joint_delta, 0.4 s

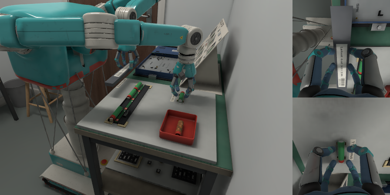R joints 101 16 -89 43 105 -82 -90, 593 -36 44, 2 0 -100, -73 69 -2, 41, tips 0 -27 124, 28 0 123, 0 27 123, -27 0 123. L joints 114 39 -90 122 -74 70 149, 313 47 80, 0 0 -100, 69 73 0, 47, tips 0 32 123, 29 0 122, 0 -28 122, -33 0 123. Torso joints 321. Base. Camera 659 -661 385, -28 81 -52, 94 34 3

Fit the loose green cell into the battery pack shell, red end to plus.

R488500498509490515504501t500499500i500500500m500501500r500500500 L500500500500500500500485t499468484i465509478m492535477r544508472 B500500500
